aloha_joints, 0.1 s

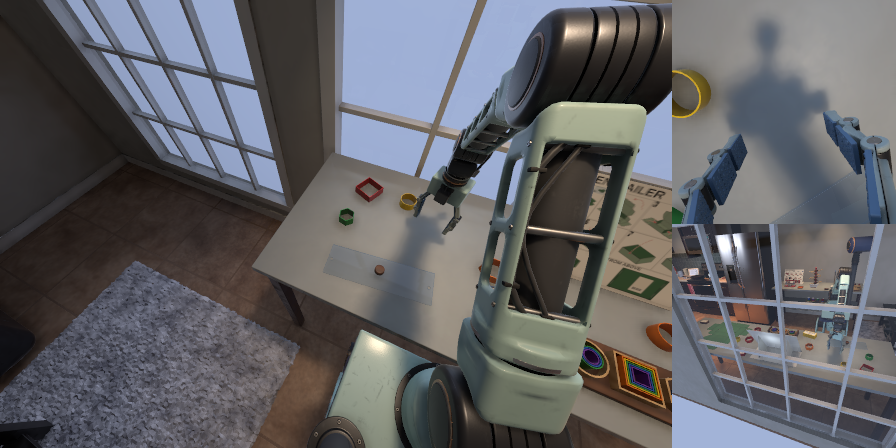R joints -16 41 -9 101 10 40 19, 527 76 77, -1 0 -100, -30 -95 0, 91. Torso joints 385. Base. Camera -14 165 710, 52 24 -82, 41 -91 0
[-0.272, 0.719, -0.160, 1.756, 0.167, 0.690, 0.324, 0.66, 0.385, 0.000, 0.000, 0.000]

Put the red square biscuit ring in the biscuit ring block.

[-0.349, 0.778, -0.159, 1.637, 0.183, 0.746, 0.427, 0.66, 0.385, 0.000, 0.000, 0.000]
